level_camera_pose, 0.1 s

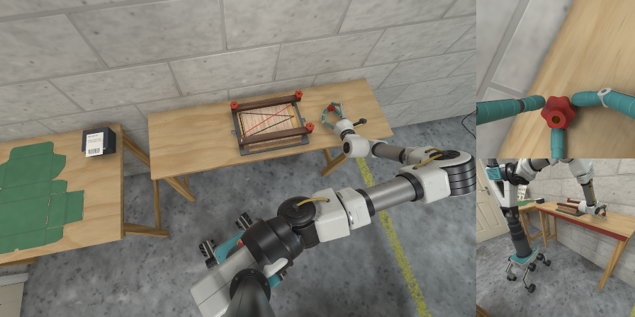R 460 945 632, -4 39 92, 2 92 -39, 36, tips 0 -20 199, 24 14 197, -21 14 199. Base. Head -34 69. Camera 1788, 0 93 36, 100 1 0
R615736408496539592502592461036t500500500i500500500m500500500 B500500500 E500500

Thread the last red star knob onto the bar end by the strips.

R615736407496539592502592461033t500501500i499500500m502499500
